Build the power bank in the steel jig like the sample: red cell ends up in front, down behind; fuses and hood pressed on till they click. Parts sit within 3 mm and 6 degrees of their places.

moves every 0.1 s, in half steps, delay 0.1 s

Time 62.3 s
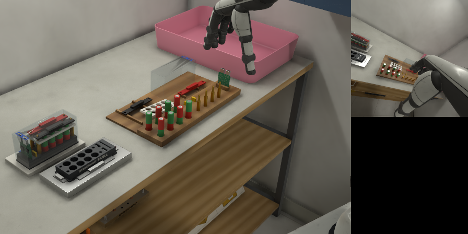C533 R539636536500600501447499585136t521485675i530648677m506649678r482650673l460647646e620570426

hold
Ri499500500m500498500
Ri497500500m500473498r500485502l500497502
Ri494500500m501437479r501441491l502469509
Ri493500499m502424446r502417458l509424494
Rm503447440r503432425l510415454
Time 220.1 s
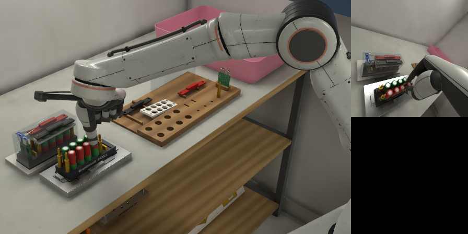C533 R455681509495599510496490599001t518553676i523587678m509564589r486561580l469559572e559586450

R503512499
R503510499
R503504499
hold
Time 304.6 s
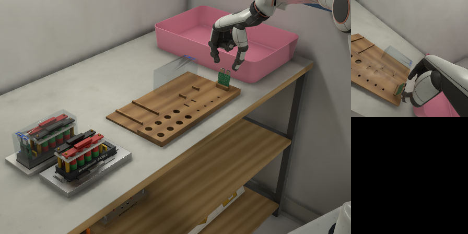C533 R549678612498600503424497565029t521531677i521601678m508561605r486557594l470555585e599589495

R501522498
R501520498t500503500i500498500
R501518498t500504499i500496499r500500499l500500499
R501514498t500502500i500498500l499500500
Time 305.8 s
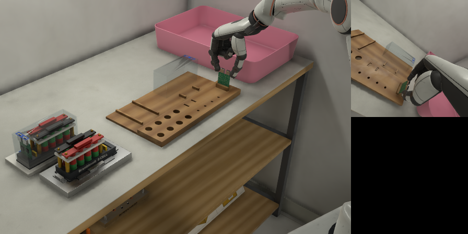C533 R549684612498600503424497565020t521537677i522595678m509562605r486557594l470555585e598590496

Rt500505500i500495500
Rt500504499i500496499l500500499
Rt501506498i501495498m500500497r500500497l500501497
Ri501494498m500500495r500500496l501500496
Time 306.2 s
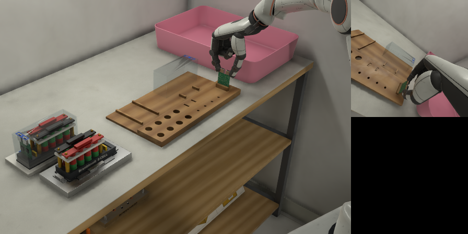C533 R549684612498600503424497565017t521539677i522593678m509562605r486557593l470556583e598590496

Rt501510498i501491498r500500496l501501496
Rt501511498i501490498m500500495r500500496l501501496
Ri501489498m500500496r500500496l500501497
R501496498t500512498i501488497m500500496r500501496l500501497
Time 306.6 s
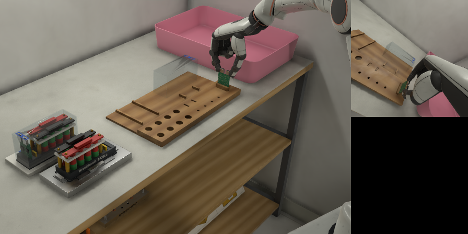C533 R549684612498600503424497565016t522540676i522592678m509562598r486557587l470557578e598590496

R501488498t500513498i501487497m500500496r500501496l500501497
R501474498t501514497i502487496m500500496r499501496l500501497
R501454498m500500496r499501496l500501497
R499440497m500501496l500501497
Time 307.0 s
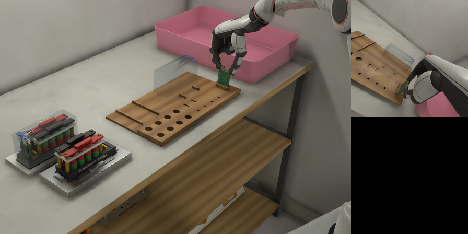C533 R549679612498600503424497565016t521540677i522592678m509562593r486558582l469558574e599589495

R492442490r500502498
R478450477
R459458455m500501499r500502499
R443466437
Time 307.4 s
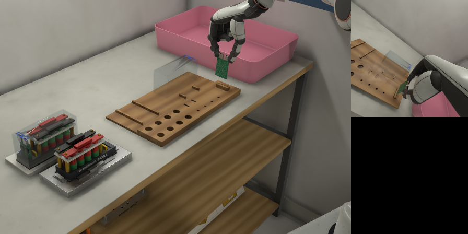C533 R544668607498600503424497565016t521540677i522592678m509563590r486560580l469559573e598585489

R432472427
R428480426
R429484424
R429486424500500500500
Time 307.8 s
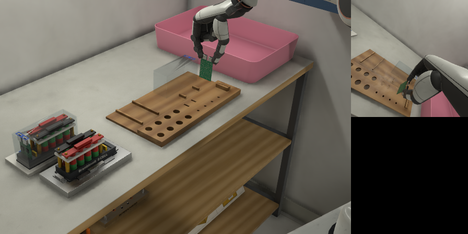C533 R528664591498600503424497565017t521540677i522592678m509564589r486561580l469559572e595579478

R426488420
R428492421
R427494423
R429494424500500500500
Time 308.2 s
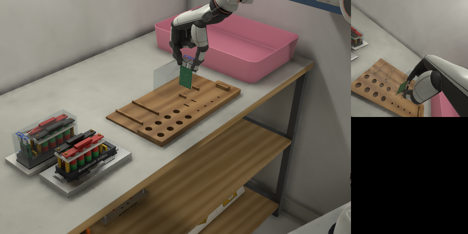C533 R512662574498600503424496565017t521540677i522592678m509564589r486561580l469559572e593575468

R429496424
R428498421
R426500422
R429502424500500500500
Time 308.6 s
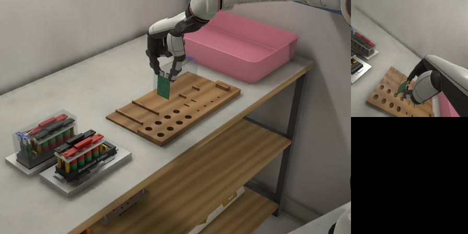C533 R496662557498600504424496565017t521540677i522592678m509564589r486561580l469559572e591574462

R429504424
R430504422
R430508422
R428510421
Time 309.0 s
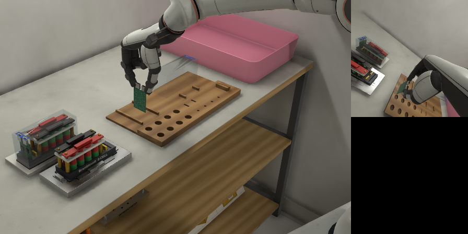C533 R479664540499600504425496566017t521540677i522592678m509564589r486561580l469559572e587574458

R431516425
R434520428
R446524440500500500500
R459530455
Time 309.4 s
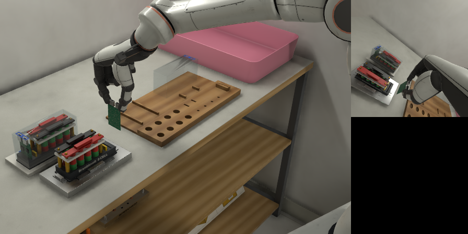C533 R465669525499600504425497566017t521540677i522592678m509564589r486561580l469559572e580576457

R479528475499500502500
R492522490
R502510496
hold
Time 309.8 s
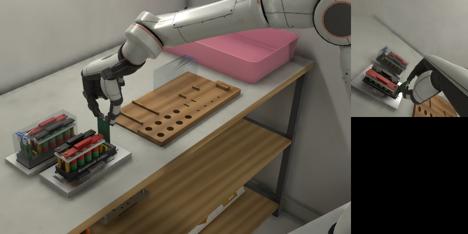C533 R461674522499600504425497566017t521540677i522592678m509564589r486561580l469559572e577577457

hold
hold
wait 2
R504498502
R505498502
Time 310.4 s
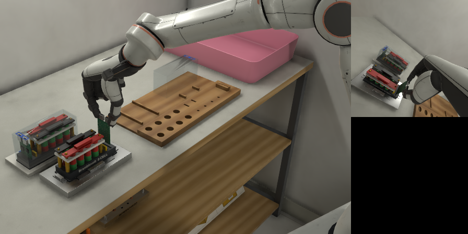C533 R461674522499600504425497566017t521540677i522592678m509564589r486561580l469559572e577577457

hold
hold
hold
R503498499498502499500
R503502499496502498500
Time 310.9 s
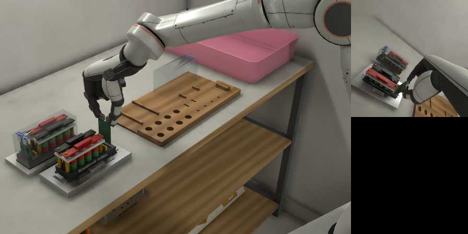C533 R462674522499600503425497566017t521540677i522592678m509564589r486561580l469559572e577577457

R502506501
R502510501498500499500t502514496i501487497
R503508499
R503506499
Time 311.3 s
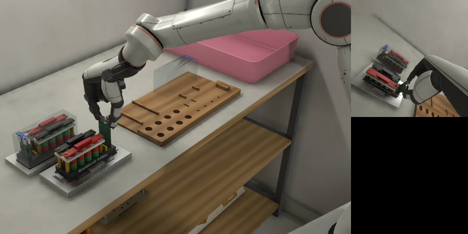C533 R462676522500600501425499566016t522541676i521593678m509564589r486561580l469559572e576578458

R503504499
R503504499
R503506499
R503510499
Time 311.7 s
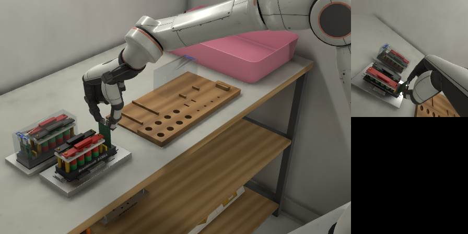C533 R462678522500600501425499566016t522541676i521593678m509564589r486561580l469559572e576578458

R503510499
R503508499
R503508499
R502506501
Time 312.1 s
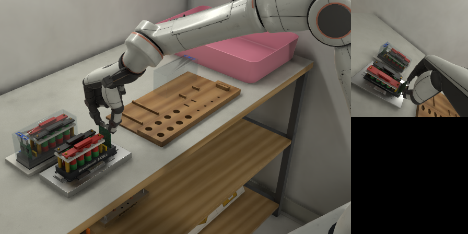C533 R462680522500600502425499566016t522541676i521593678m509564589r486561580l469559572e575578458

R502504501
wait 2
Rt501510498i501490498
R503498499t500503499i500496499
Rt500499500i500501500
Rt500499500i500501500
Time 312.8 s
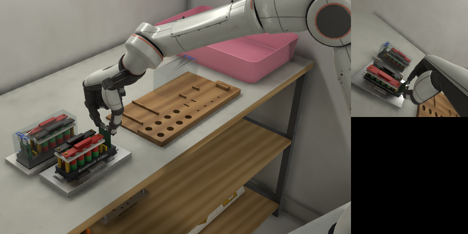C533 R462681522500600502425499566019t521539676i521594678m509564589r486561580l469559572e575578458

Rt500499500i500502500
Rt500498500i500502500
Rt500495500i500506500m500499502r500499502l500499502
Rt500495500i500504500m500501505r500498506l501497504
Rt500497500m500497510r500498505l501497508
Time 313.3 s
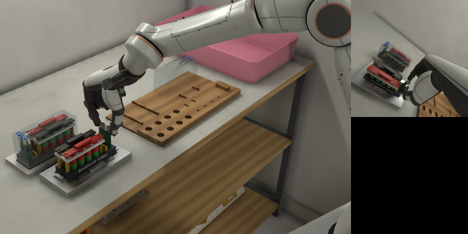C533 R462681522500600501425499566026t521534677i521599678m509564592r486559583l469557575e575578458

Rm500498511r500498509l501499505
R503496499m500498506l500500503
R503486499m500500503r500499506l500500502
R505474502m500500503l500500502
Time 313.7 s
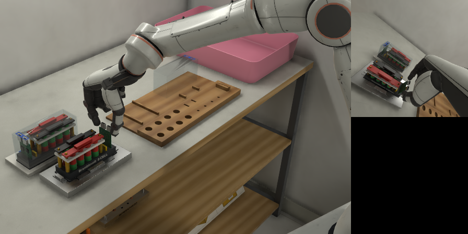C533 R462680522500600502425499566026t521533677i521600678m509561601r486557592l469556580e575578458

R513460519r500500502l501500502
R523454541m499501503l501500502
R536458567l501500502
R544466586t500498500i500502499l500500502
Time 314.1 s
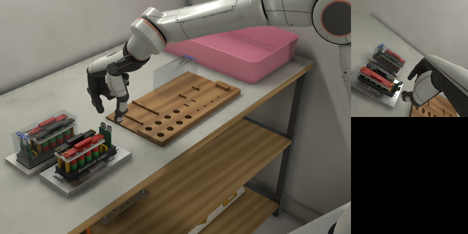C533 R466671531500600502425499566026t521533677i521600678m509561605r486557594l470556583e578577459

R548474592t500492500i500507499
R548480592499498502500t500487500i500513500
R551482596t501487500i500513500
R552486598502500501500t500492500
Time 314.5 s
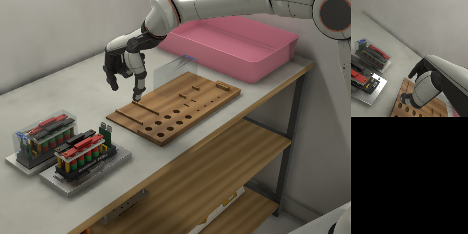C533 R476667551499600501424499566044t521521677i521612678m508562605r486557594l469556584e580579466

R551490596502500501500i500503500
R551492596
R552494598502500501500
R551496596
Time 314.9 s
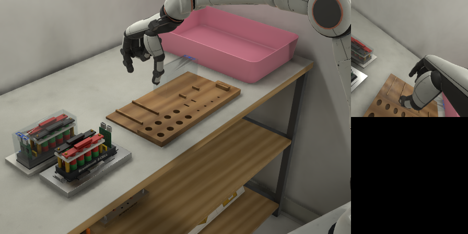C533 R487666572499600501424499565049t521518677i521615678m508562605r486557594l469556584e580582476

R549498595502498501500
R549500595
R551506596
R549508595501500503500
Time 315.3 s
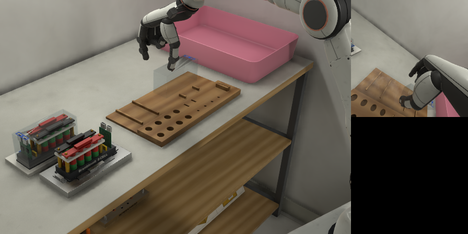C533 R498666594499600501423499564049t521518677i521615678m508562605r486557594l469556584e580590488

R548514592
R549520590
R539528573
R530530555
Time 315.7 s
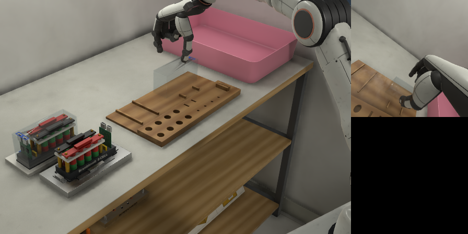C533 R507671613498600501423498564049t521518677i521615678m508562605r486557594l469556584e581601502

R516528532
R506522511
R502512501
R501502498502500501500
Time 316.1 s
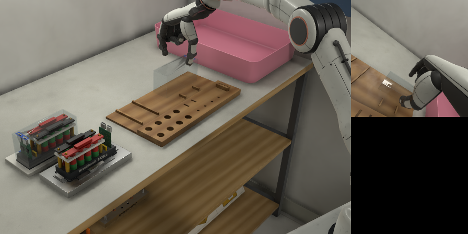C533 R509676617498600501423498564049t521518677i521615678m508562605r486557594l469556584e581605505

hold
hold
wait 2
R500498496
hold
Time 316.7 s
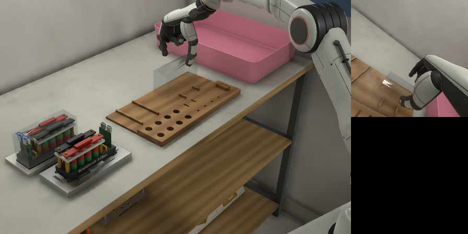C533 R509676617498600502423497564049t521518677i521615678m508562605r486557594l469556584e581605505

hold
hold
R501508498
R501520498
R503530499
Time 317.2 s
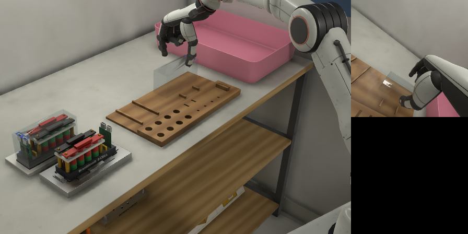C533 R509678617498600502423497564049t521518677i521615678m508562605r486557594l469556584e581605505

R503528499t500505500i500497500
R501522498i500495500
R501516498i500495500
R501510498t501504500i500496500m500500499
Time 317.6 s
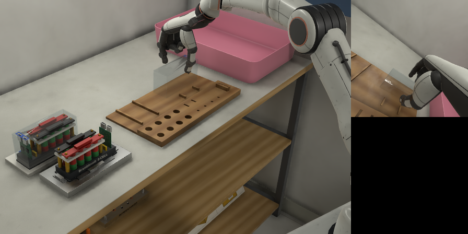C533 R509683617498600502423497564044t521522677i521612678m508562605r486557594l469556584e581606505

R501506498t501501500i500499500m501500500
Rt500505500i500494500m500500499r500500499l501500499
Rt500499500i499500500m500500501r499500500l501500500
Rt500502500i500498500
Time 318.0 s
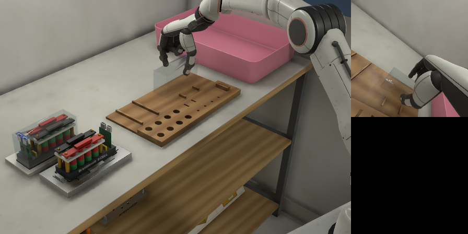C533 R509685617498600502423497564037t521526677i522607678m509562605r486557593l470556584e581606505

R503498499t500505500i500495500r500500501
Rt500505500i500495500
Rt500505500i500495500
hold
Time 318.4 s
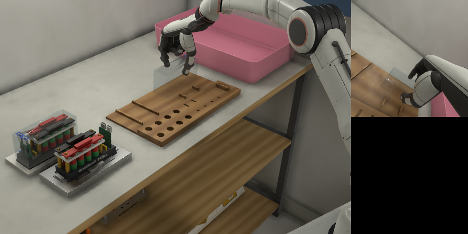C533 R509685617498600502423497564033t521529677i521604678m509562606r486557594l470556584e581606505

Rt500510498i501489498m500500497r500501497l500500498
Rt501516497i502483497m500499495r500500496l500500496
Rt501518496i502481496r500500496l501501496
Rt502519496i502480496m500500495r500500496l501501496
Rm500500495r500500496l501501497
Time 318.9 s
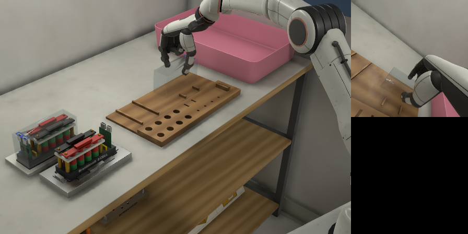C533 R509685617498600502423497564030t521530676i522603678m509561601r486557590l470556580e581606505

Rm500500496r500500496l500501497
Rm500500496r500501496l500501497
Rm500500496r500501496l500501497
R501494498m500500496r499501496l500501497
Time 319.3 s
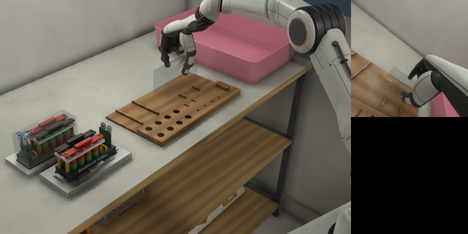C533 R509685617498600502423497564030t522530676i521603678m509561595r486558584l470558576e581606505

R500484496m500501496r499501497l500501497
R496472489
R486462472m500502498r500502498
R475454449
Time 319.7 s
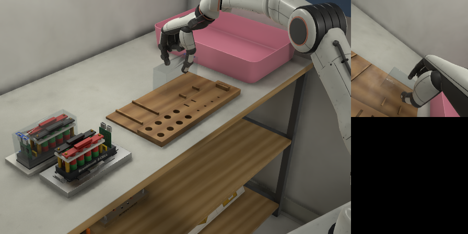C533 R508682616498600502423497564031t522530676i521603678m509562590r486559581l469559573e581603503

R462448428
R456450414t501519496r499502499
R452456408
R453462406
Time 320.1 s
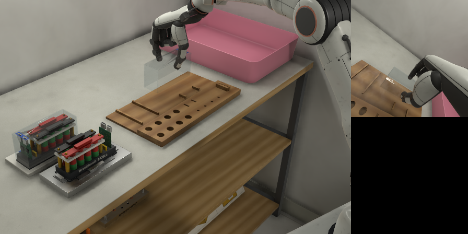C533 R500671600497600502423497564031t522530676i521603678m509563589r486561580l469559573e580591490

R451464405
R449466404
R450468402498500499500
R452472403
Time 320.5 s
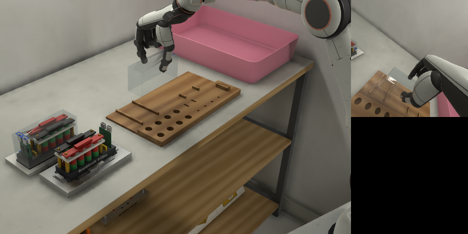C533 R488664579498600502423497564031t522530676i521603678m509563589r485561580l469559572e580583477

R452472403
R451474405498500499500
R450476402
R452478403
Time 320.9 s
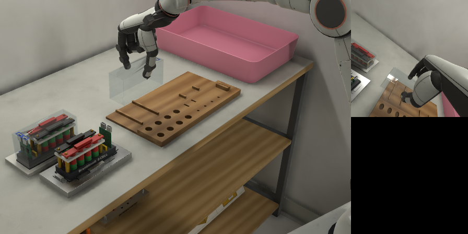C533 R477659558498600502424497565031t522530676i521603678m509563589r485561580l469559572e580579467

R450478402
R450480402
R450484402
R450488402499502502500
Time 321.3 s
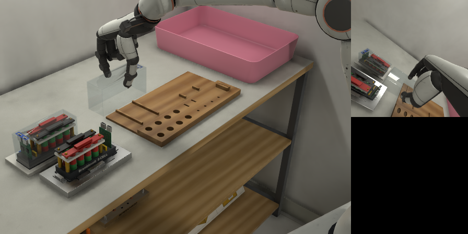C533 R466655537498600502424497565031t522530676i521603678m509563589r485561580l469559572e580577459

R450492402
R454496404
R460506418
R468516435
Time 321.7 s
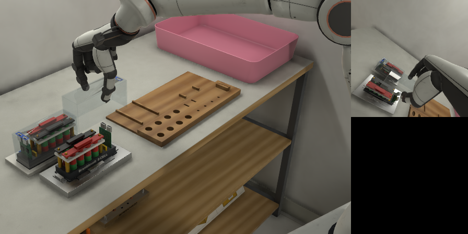C533 R454654516497600502425497566031t522530676i521603678m509563589r485561580l469559572e577576454

R482522461
R494520484
R502512496
hold
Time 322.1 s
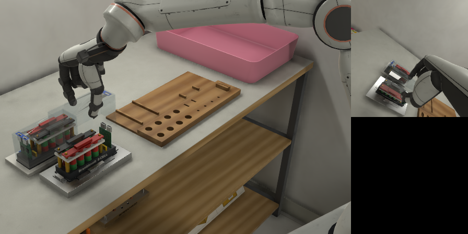C533 R450659509497600502425497566031t522530676i521603678m509563589r485561580l469559572e575577453

hold
hold
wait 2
R504498502
hold
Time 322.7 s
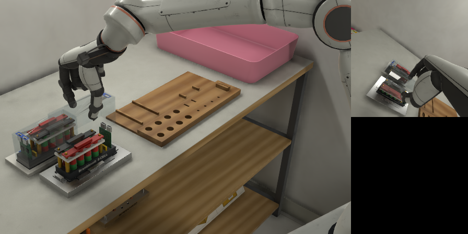C533 R450659509497600502424497565031t522530676i521603678m509563589r485561580l469559572e575577453

hold
R504496500
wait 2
R503500499
R503502499
R503506499
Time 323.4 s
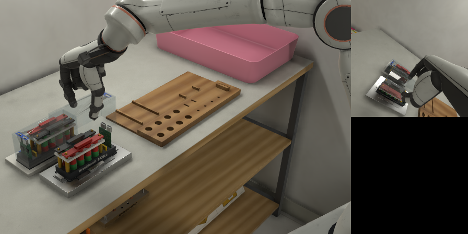C533 R451660509497600501424497565031t522530676i521603678m509563589r485561580l469559572e575577453

R503508499502498501500
R503508499
R503506499500500500500
R503504499
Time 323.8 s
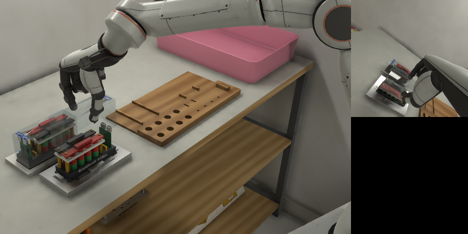C533 R451662509497600502424496565031t522530676i521603678m509563589r485561580l469559572e575577453

R503504499t500518497
R503506499
R503506499
R503508499
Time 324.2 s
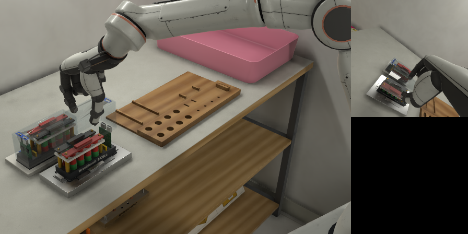C533 R451664509497600502424497565032t521530677i521602678m509563589r485561580l469559572e575577453

R503508499
R503508499
R504508500
R504508500
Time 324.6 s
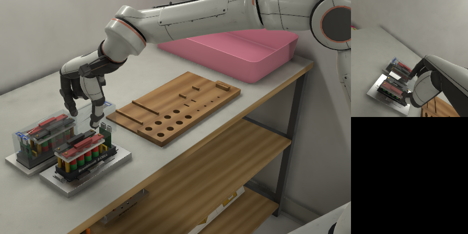C533 R451666509497600502424497565032t521530677i521602678m509563589r485561580l469559572e574578453

R502508501
R502506501
R503508499
R503508499
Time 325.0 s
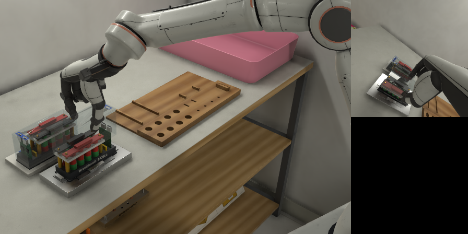C533 R451668509497600502424497565032t521530677i521602678m509563589r485561580l469559572e574578454

R503508499t501520496
R503508499
R503508499
R503508499
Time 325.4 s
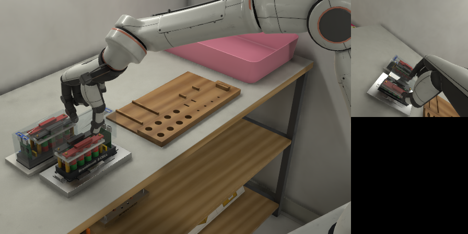C533 R451671509497600502424497565032t521530677i521602678m509563589r485561580l469559572e573578454

R503508499
R504510500
R503510499
R502508501
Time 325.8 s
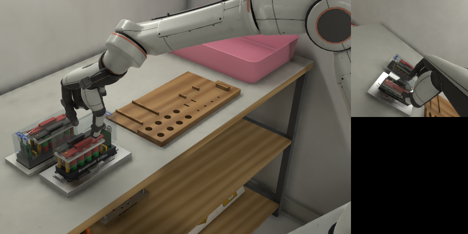C533 R451674509497600502424497565032t521530677i521602678m509563589r485561580l469559572e572579454

R503506499
R503508499
R503508499
R502508501
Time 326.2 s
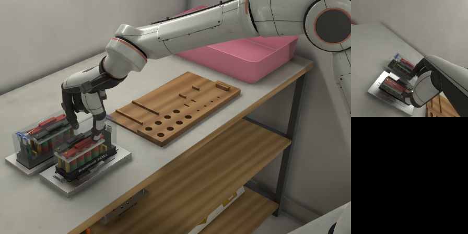C533 R451676509497600502424497565032t521530677i521602678m509563589r485561580l469559572e572579454

R502506501
R503508499t502520496
R504510500
R503496499
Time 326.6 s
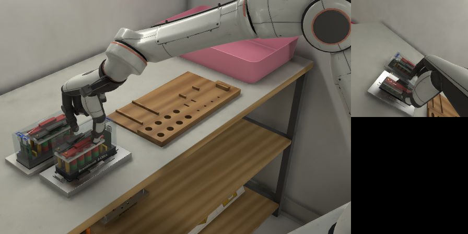C533 R450678509497600502424497565032t521530677i521602678m509563589r485561580l469559572e571579455

hold
hold
hold
hold
